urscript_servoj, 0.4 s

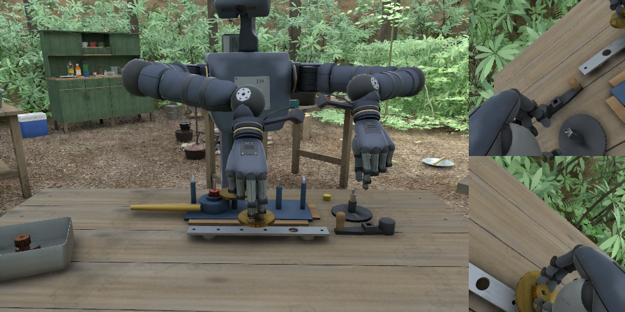R joints 96 25 -102 78 61 -68 74, 688 -123 72, 0 0 -100, 98 -21 0, 15, tips 15 32 124, 24 62 125, 6 61 125, -10 41 57, -21 40 52. L joints 90 43 -90 101 -118 65 -128, 606 148 84, 0 0 -100, -98 21 0, 19, tips 15 -23 125, 15 -71 126, 6 -43 74, -10 -40 66, -22 -39 60. Torso joints 582. Base. Camera 1305 -274 360, -95 17 -27, 18 98 -1
servoj([1.6736, 0.4315, -1.7865, 1.3571, 1.0707, -1.1826, 1.2952]) # right
rq_move(216) # right
set_thumb([0.015, 0.032, 0.124]) # right
set_index([0.024, 0.062, 0.125]) # right
set_middle([0.006, 0.061, 0.125]) # right
set_ring([-0.010, 0.041, 0.057]) # right
set_little([-0.021, 0.040, 0.052]) # right
servoj([1.5658, 0.7506, -1.5726, 1.7578, -2.0682, 1.1339, -2.2284]) # left
rq_move(203) # left
set_thumb([0.015, -0.023, 0.125]) # left
set_index([0.015, -0.071, 0.126]) # left
set_middle([0.006, -0.043, 0.074]) # left
set_ring([-0.010, -0.040, 0.066]) # left
set_little([-0.022, -0.039, 0.060]) # left
set_torso([0.582])
set_base([0.000, 0.000, 0.0000])

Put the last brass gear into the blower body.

servoj([1.7728, 0.5322, -1.7668, 1.7448, 1.0789, -1.3723, 1.5081]) # right
rq_move(254) # right
set_thumb([0.017, 0.048, 0.119]) # right
set_index([0.022, 0.052, 0.122]) # right
set_middle([0.006, 0.052, 0.122]) # right
set_ring([-0.011, 0.042, 0.056]) # right
set_little([-0.021, 0.041, 0.051]) # right
servoj([1.5697, 0.7511, -1.5711, 1.7599, -2.0655, 1.1380, -2.2284]) # left
set_thumb([0.015, -0.022, 0.125]) # left
set_little([-0.021, -0.039, 0.060]) # left
set_torso([0.580])
set_base([0.000, 0.000, -0.0002])
